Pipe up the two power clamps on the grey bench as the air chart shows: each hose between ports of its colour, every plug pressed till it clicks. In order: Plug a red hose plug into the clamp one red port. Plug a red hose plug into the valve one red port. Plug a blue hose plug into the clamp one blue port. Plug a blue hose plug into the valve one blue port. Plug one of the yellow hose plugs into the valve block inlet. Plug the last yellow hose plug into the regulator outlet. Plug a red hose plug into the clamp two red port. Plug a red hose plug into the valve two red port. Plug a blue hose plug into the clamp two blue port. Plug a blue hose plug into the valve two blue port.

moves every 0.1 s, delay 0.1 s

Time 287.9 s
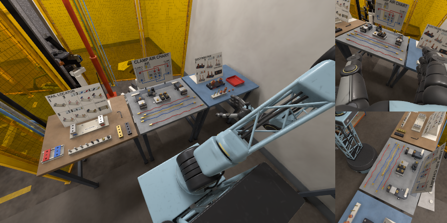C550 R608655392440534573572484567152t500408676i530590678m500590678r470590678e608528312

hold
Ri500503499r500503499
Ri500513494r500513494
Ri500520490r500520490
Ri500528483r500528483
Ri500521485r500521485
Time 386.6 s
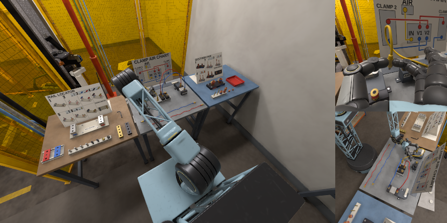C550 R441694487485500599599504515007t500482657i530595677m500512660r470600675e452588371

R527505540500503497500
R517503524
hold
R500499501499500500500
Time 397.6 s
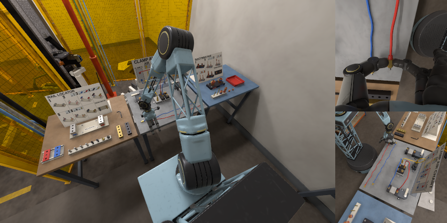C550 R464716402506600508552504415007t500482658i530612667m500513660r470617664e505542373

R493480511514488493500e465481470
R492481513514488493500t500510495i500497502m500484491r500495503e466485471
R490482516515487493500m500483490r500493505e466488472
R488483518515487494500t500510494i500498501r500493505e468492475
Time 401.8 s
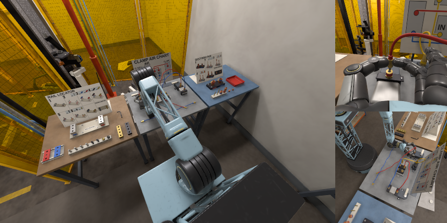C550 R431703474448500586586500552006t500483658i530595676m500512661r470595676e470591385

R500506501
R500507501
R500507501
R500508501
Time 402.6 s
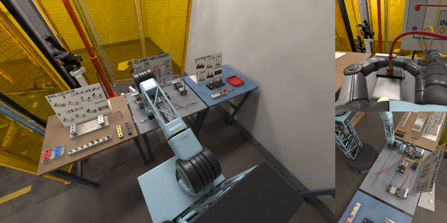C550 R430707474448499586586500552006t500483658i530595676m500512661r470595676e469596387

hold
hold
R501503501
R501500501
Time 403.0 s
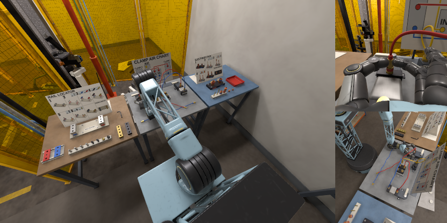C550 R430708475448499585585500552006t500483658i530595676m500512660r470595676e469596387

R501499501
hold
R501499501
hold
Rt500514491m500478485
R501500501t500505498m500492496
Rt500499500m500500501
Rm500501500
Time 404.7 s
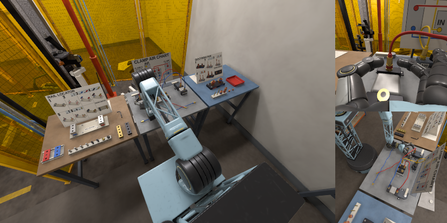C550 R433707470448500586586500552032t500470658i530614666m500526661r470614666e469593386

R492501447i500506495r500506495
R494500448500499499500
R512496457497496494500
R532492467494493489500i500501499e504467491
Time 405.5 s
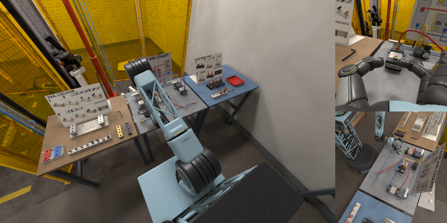C550 R447703437441520578578490562032t500471658i530624657m500526660r470624657e468574378

R552487494490492484500
R553487497490492484500
R553489501490492484500e525463488
R553490504490492483500e522467487
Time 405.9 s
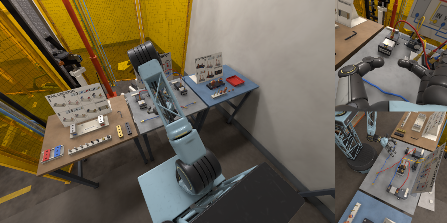C550 R471697433439546565566483573032t500471658i530625657m500526660r470624657e481553372

R551491507490492483500e521471487
R552493509490492483500e520476490
R552496511490493483500e518482492
R551497512490493483500e514487495
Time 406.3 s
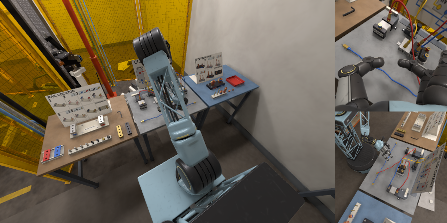C550 R493695436446567550552480583032t500471658i530625657m500526660r470624657e490544369

R549499513490493483500e509494498
R548502515490493483500e504501503
R546506516490494483500e498508507
R544508517490494483500e493515510
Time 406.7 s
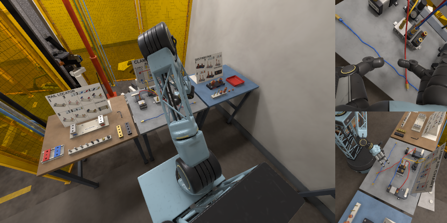C550 R514695441459584535538482591032t500471658i530625657m500526660r470624657e492544370

R542511517490493483500
R541514517490493482500
R539517517490494482500
R536520517490494483500
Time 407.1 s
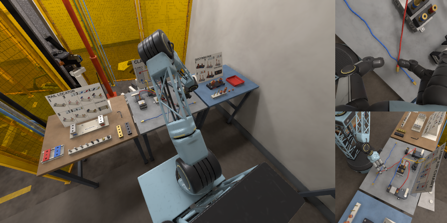C550 R532701447478596518525488596032t500471658i530625657m500526660r470624657e487555377

R534524517490494483500
R531525516491494484500
R519516509495496489500
hold
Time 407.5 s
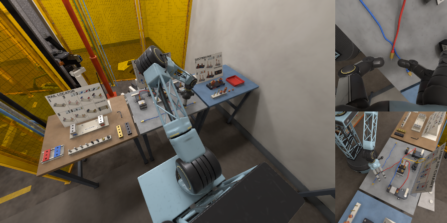C550 R546710453498600503515497599032t500471658i530625657m500526660r470624657e482572384

R501499500
R500500500
hold
hold
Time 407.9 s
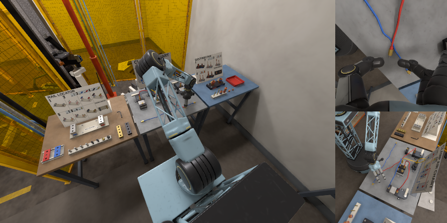C550 R547711453501600503515497599032t500471658i530625657m500526660r470624657e481573384

R500512499500502504500
R499524498501505508500
R500529498502505509500
R499525497502504507500
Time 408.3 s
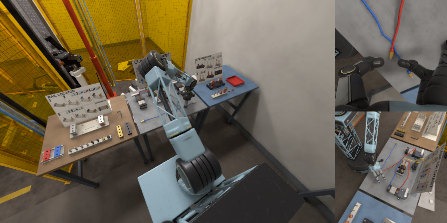C550 R546717453494600504519497598032t500471658i530625657m500526660r470624657e487575388

R498519498501502504500
R499515500500501502500
R499512499
R499510497
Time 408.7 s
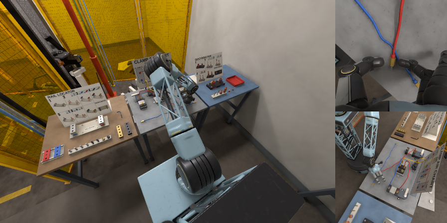C550 R546725453489599505522498598032t500471658i530625657m500526660r470624657e490579391

hold
R499502499
hold
hold
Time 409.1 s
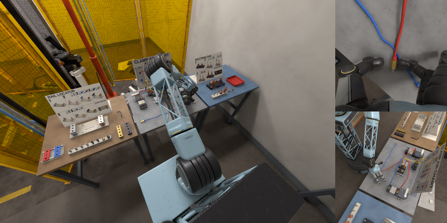C550 R545727452488599505522497598033t500471658i530625657m500527660r470624657e490580391

R500500500t500502500m500499501
Rt500505500m500495501
Rm500495500
Rt500504500m500495500
Rt500503500m500494500
Rt500503500
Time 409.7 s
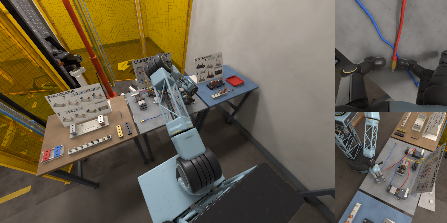C550 R546727452488599505522497597025t500475658i530625657m500524660r470624657e490580391

Rt500503500m500499500
Rt500503499
Rt500504499
hold
Rt500503500
Rt500503500
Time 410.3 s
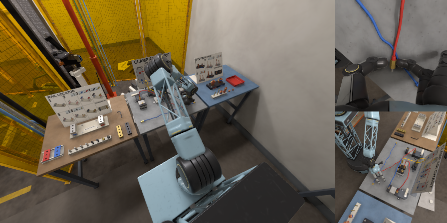C550 R546727452489599505522497597018t500481658i530625657m500523660r470624657e490580391

Rt500503500
Rt500503500
Rt500503500
hold
Rt500503500
hold
Rt500503500
hold
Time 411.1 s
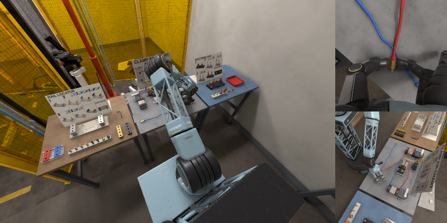C550 R546727452489599505522497598012t500488658i530625657m500523660r470624657e490580391

Rt500502500
Rt500502500
Rt500503500
hold
Rt500500499i500499501m500494498
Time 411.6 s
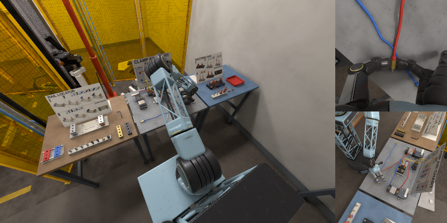C550 R546727452489599505522497598010t500490658i530625657m500523660r470624657e490580391

Rt500500498i500496503r500497503
R500499500i500495504r500495504
R500493500t500501499i500495504m500494498
R500486500t500502499i500496503
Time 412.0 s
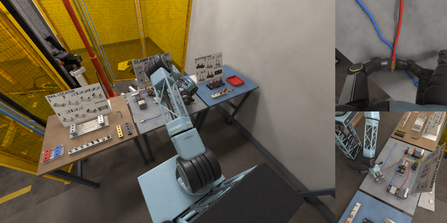C550 R545727452488599505522497598009t500488657i530621660m500520660r470620661e490580391

R500482500t500503498i500496504m500494497r500496503
R500483500t500504498i500496503m500493497r500496503
R500489500i500496503r500496503
Rt500505497i500498501m500492496r500497503
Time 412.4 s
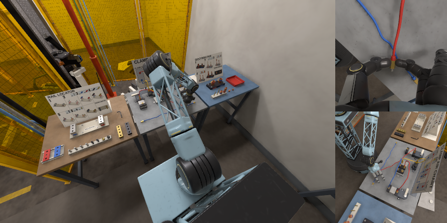C550 R546720452488599505522497597008t500488658i530615665m500519660r470616664e489575389

Rt500506497i500498501m500491496r500497502
Ri500498502m500490495r500497502
Rt500507496i500497502r500499500
R500498500501500505500m500489495r500498501
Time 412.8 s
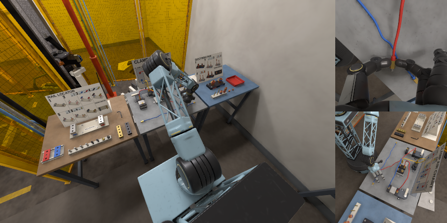C550 R546720452488599505522497598008t500489658i530613666m500519660r470612666e489575389

R500496500503500513500i500497502m500488494
R500493502504500518500t500508495m500487493r500497502
R497490505505500519500
R492488508505500519500t500509495i500498501m500486493r500498502
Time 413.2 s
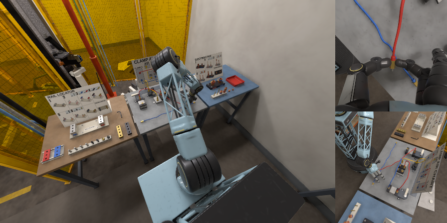C550 R544717453467594510522497597008t500489658i530610668m500519660r470610668e503571392

R490487511504500520500
R488487514504500521500t500510494i500497501m500484492r500497502
R484487516504500521500
R480485518505501520500t500511493i500498501m500482491
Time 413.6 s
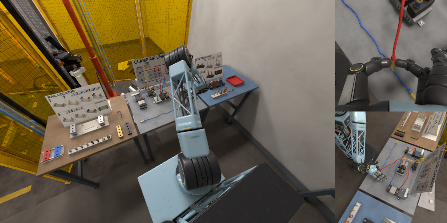C550 R537712459442580515523498597007t500489658i530607670m500519660r470607670e519571394

R478485520505501520500i500499501m500482490r500498501
R476486522505500520500t500512492i500498502m500481490r500498501
R474486524504500520500
R471487525504500521500i500497502m500480489r500498501
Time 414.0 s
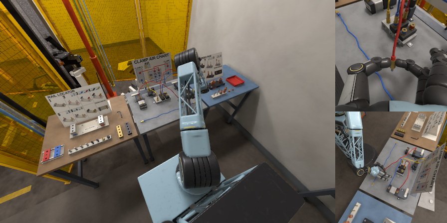C550 R528706467425563519524498597007t500489658i530606671m500519660r470605671e527574396

R469487526505500521500
R469490527505501520500t500513491i500497501m500478488r500497501
R467491529505501520500
R465493529505501521500t500514490i500498501m500477487r500498501
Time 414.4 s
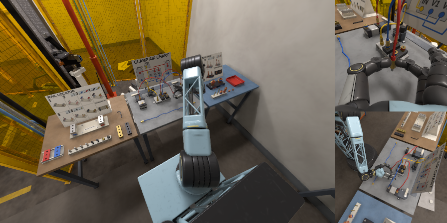C550 R515701478411539522524499597007t500489658i530602673m500519660r470602672e535583400

R466496529505501520500
R466499529504501520500t500515490i500498501m500476486r500498501
R465502528504501520500
R474504521504501516500t500516489i500497501m500475485r500497502
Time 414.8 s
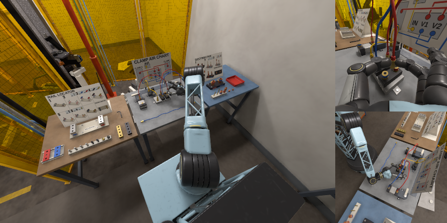C550 R498699493403507524524500597007t500489658i530600674m500519660r470600673e541605405

R489502510
Rt500517488i500498501m500474484r500497502
Ri500498501m500473483r500497501
hold
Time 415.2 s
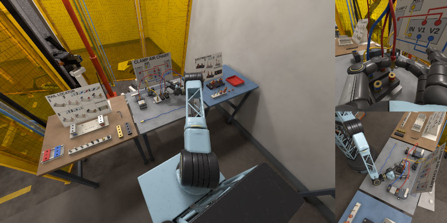C550 R495699495403500525525500597007t500489658i530598674m500519660r470598675e542611406

R499500500
Rt500517487i500498501m500472483r500499501
R498499500
R498500500
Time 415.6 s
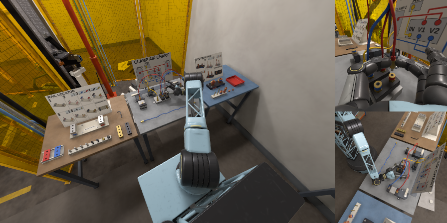C550 R495699495403500525525500597007t500489658i530596676m500519660r470596676e542610406

hold
hold
hold
R502505499
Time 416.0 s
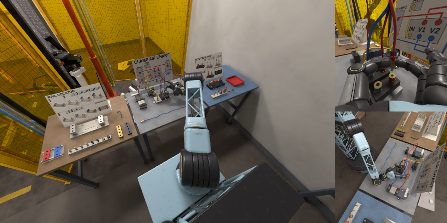C550 R495699495403500525525500597007t500489658i530595676m500519660r470595676e541610406

R503511498
R502511499
R500508500500500501500
R499507501
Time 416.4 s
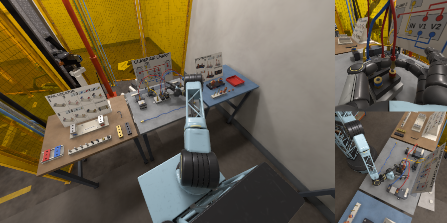C550 R495703495403499525525500597007t500489658i530595676m500519660r470595676e542614406

R499507501
R500507500
R500508499
R500509499
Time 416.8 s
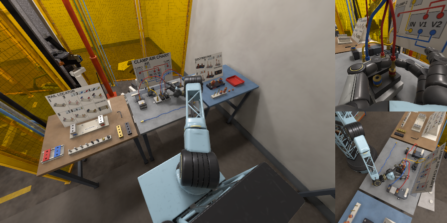C550 R495705495403499525525500597007t500489658i530595676m500519660r470595676e542617406

R500509499
R500510499
R500512500
hold
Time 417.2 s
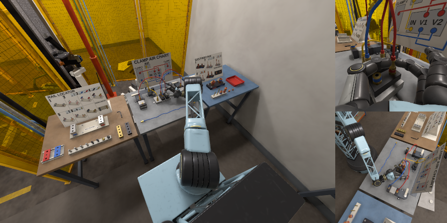C550 R495707495403499525525500597007t500489658i530595676m500519660r470595676e542619406

R500508499
hold
hold
R500503500
R500499500
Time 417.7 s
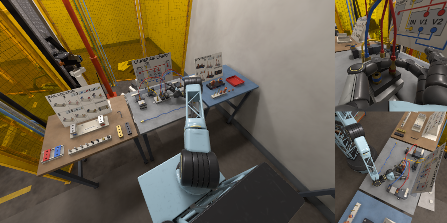C550 R495707496403499525525500597007t500489658i530595676m500519660r470595676e542619407

R500498500
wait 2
R500499500t500509494m500485492
R500500500t500501500m500499500
Rt500499500m500501500
R500500501
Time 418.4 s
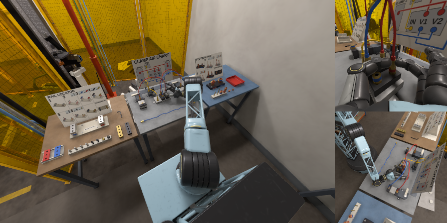C550 R495707495403499525525500597007t500489658i530595676m500519660r470595676e542618406

R500500502t500499500m500501500
R500500502t500499500m500501500
R500500503t500495499i500502499m500505500r500502499
R502500503t500486500i500514492m500508500r500515492
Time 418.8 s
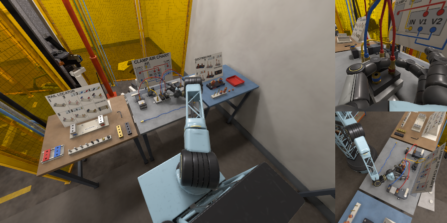C550 R496707496403499525525500597011t500486658i530595676m500521660r470595676e543619406

R511498500t500481499i500520489m500510500r500520488
R521496495499501499500i500518489m500506500r500520487
R522495489495505498500t500494500i500513491m500502500r500514489
R516494484491510497500t500500501i500511492m500499500r500510492
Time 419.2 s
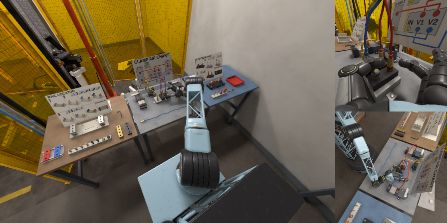C550 R502706495404500527527501596037t500469657i530615665m500530660r470616664e545614405

R510493480489513495500t500502501i500508494m500498500r500507495
R508492479488514495500t500502500i500505496m500497500
R504493479488514495500r500501499
R501493478489514496500
